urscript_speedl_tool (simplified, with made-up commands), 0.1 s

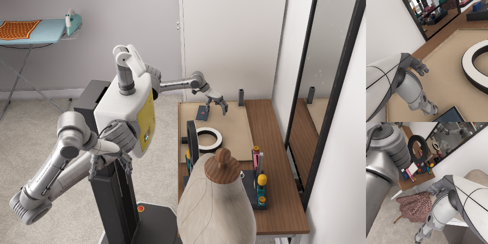R -282 945 846, -8 97 -21, 88 17 45, 104, tips 9 -10 133, 25 112 135, 7 113 135, -11 113 131. L 145 1444 1754, 6 99 -14, -95 9 30, 86, tips 10 0 134, 26 -102 136, 7 -102 136, -11 -43 71. Base. Camera 1515, -2 65 76, 100 4 0

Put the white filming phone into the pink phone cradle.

right: speedl(in_tool([0.000, 0.000, 0.000, 0.00, 0.00, 0.00]), a=5)
right: rq_move(0)
right: set_thumb([0.000, 0.000, 0.000])
right: set_index([0.000, 0.000, 0.000])
right: set_middle([0.000, 0.000, 0.000])
right: set_ring([0.000, 0.000, 0.000])
left: speedl(in_tool([-0.117, 0.191, -0.023, -0.16, -0.24, -0.31]), a=5)
left: rq_move(45)
left: set_thumb([0.000, 0.000, 0.000])
left: set_index([0.000, 0.000, 0.000])
left: set_middle([0.000, 0.000, 0.000])
left: set_ring([0.000, 0.000, 0.000])
set_base([0.000, 0.000, 0.00])
